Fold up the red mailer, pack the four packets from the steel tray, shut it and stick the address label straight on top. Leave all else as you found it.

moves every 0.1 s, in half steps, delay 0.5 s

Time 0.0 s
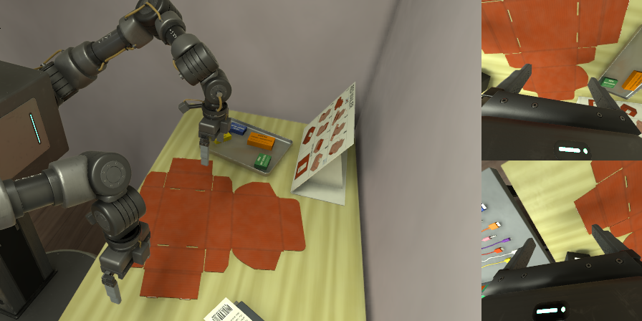C540 R455684365500600500533500595110e404604334 L495671463500600500533500594110e453591509

hold
R500496500 L500496500
R500486500e500486500 L500486500e500486500
R500472500e500472500 L500472500e500472500
R498460500e500462500 L498460500e500462500
R498450500e498456502 L498450500e498456498
R500450500e498454502 L500450500e498456498
R500456502e500458502 L500456500e500458500
R500462500e500460500 L500462500e500460500
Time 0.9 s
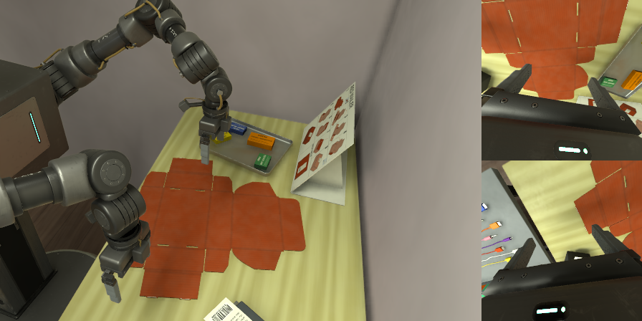C540 R456682365500600500533500595110e404603334 L495669463500600500533500594110e453590509

R500460500e500460500 L500460500e500458500
R500458500e500458500 L500458500e500458500
R498458500e500458500 L498456500e500458500
R498460500e500460500 L498460500e500460500
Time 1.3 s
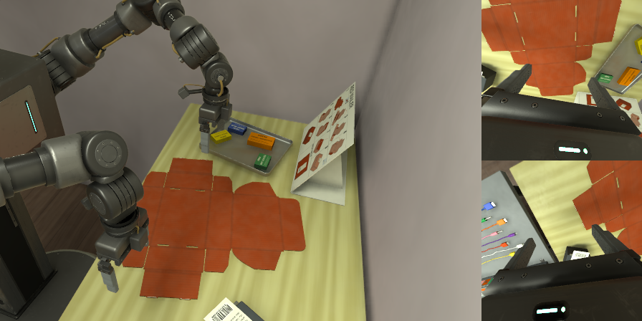C540 R455672365500600500533500595110e404593334 L495659463500600500533500595110e453581509

R500460500e500460500 L500460500e500460500
R500460500e500460500 L500462500e502460500
R500460500e500460500 L500460500e500460500
R500460500e500460500 L500460500e500460500
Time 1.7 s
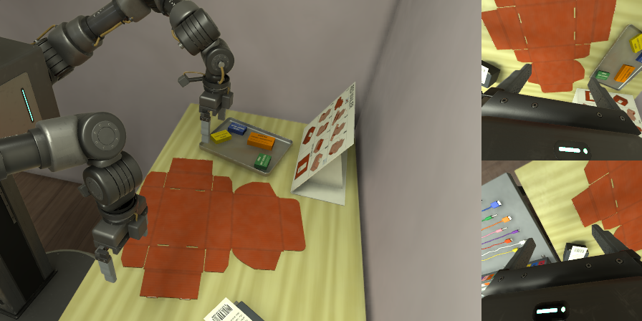C540 R455663365500600500533500595110e404585334 L495650463500600500533500594110e453572509

R500460500e500460500 L500460500e500460500
R500466500e502464498 L500466500e504462502
R500480500e504474498 L500480500e504472502
Le502488502
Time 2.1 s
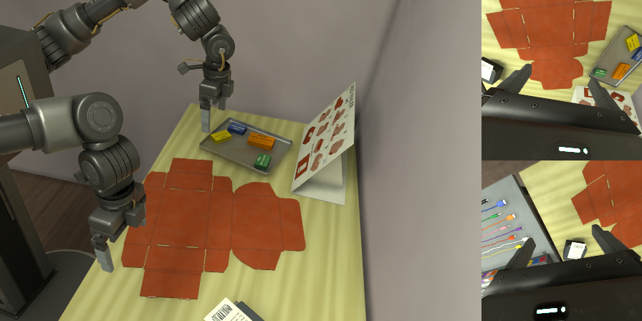C540 R455654366500600500533500595110e404576334 L495642463500600500533500594110e453563509

L500500500
hold
hold
hold
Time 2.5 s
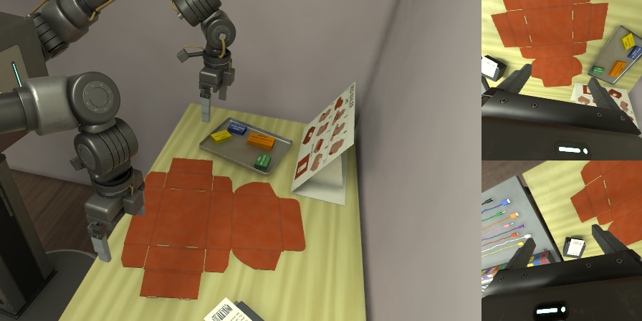C540 R455647365500600500533500595110e404568334 L495634463500600500533500594110e453555509

B502500502
B511500514
B524501533
R508502504 L508504504 B536502549
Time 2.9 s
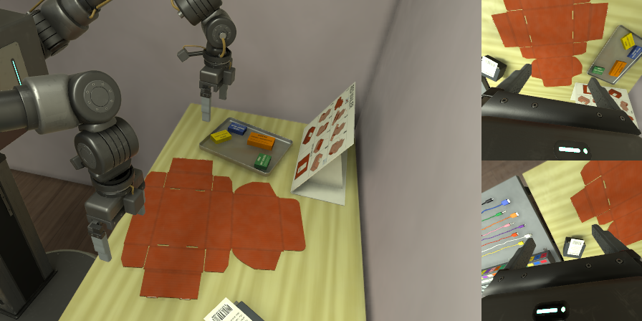C540 R455647365500600500533500595110e404566334 L495634463500600500533500594110e453553509

B541502553
B539502548
B530501538
R490494496 B515500519
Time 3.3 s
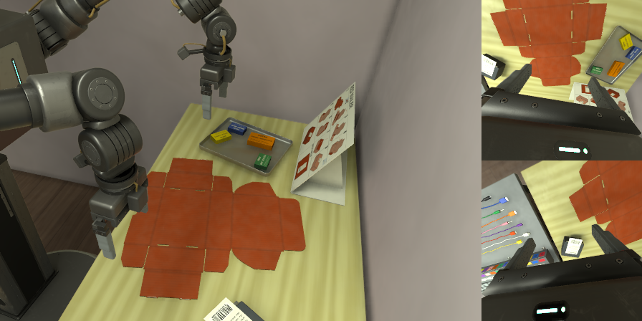C540 R459646367501600500530500595110e407566334 L496632466501600500530500595110e454553510

hold
R480492492 L480488492
hold
hold
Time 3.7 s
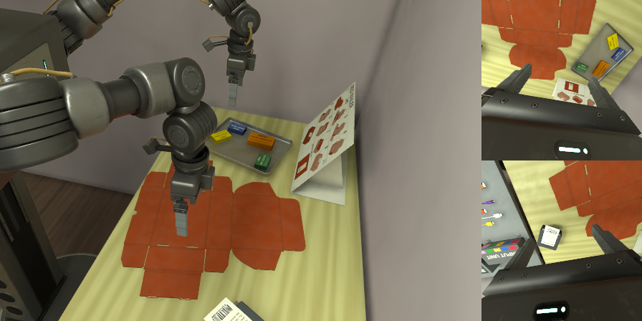C540 R489647384499600500515500599110e439566342 L511635487499600500515500599110e459553523

L512510504
R512508502
hold
hold
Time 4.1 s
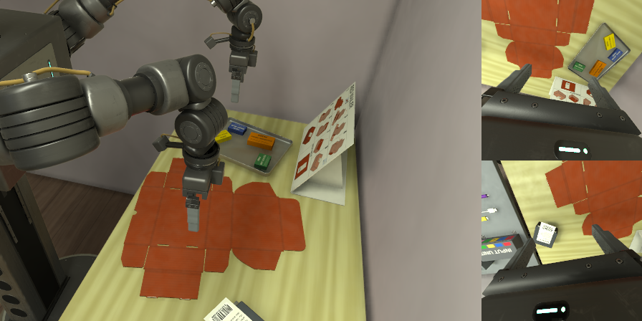C540 R490646385500600500513500599110e446566344 L509633488500600500514500599110e460553526

hold
hold
R492524508500470500500e496492500 L486530504500528502500
R480546514502440500500e496496496 L468556508498556504500
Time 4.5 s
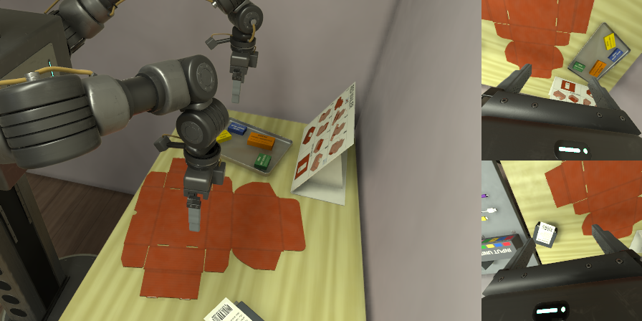C540 R492647385499600500513500599110e446566344 L511634489500600500514500599110e460553526

R466556516502422500500e500508492 L448570512498572506500
R458556518504418500500e504518488 L438570512496578504500e506538550
R454558518504414500500e510530486 L434572508496582502500e508544552
R454560518502414498500 L436576508494582502500e510552550
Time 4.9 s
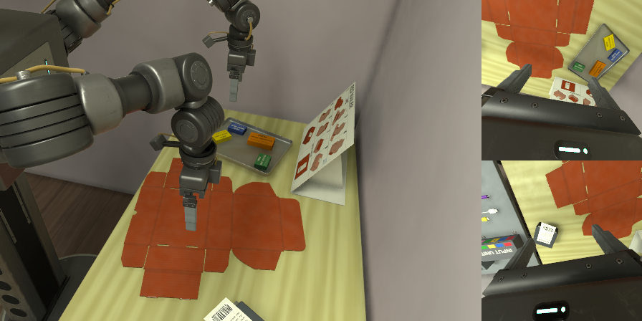C540 R490647385500600500511500599110e446566344 L509633489500600500516500599110e460553526

R454560518502414498500 L436578508494582504500e508550542
R452558518504414498500 L436576510494580502500
R448558520504414498500 L432574508494580500500e508552534
R446558518502414496500 L432574506494580500500e512558530
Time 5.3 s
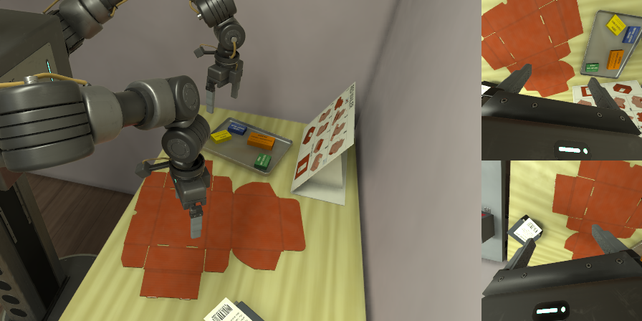C540 R483659389500600502455498590110e446567343 L498649491497600499564503577110e461558534

R446560518502414496500 L432576506494580500500
R448562520502414496500 L434576508494580498500
R450562518502414496500 L434576506494578496500
R448564518502414496500e518542522 L434576504494580496500e512572516
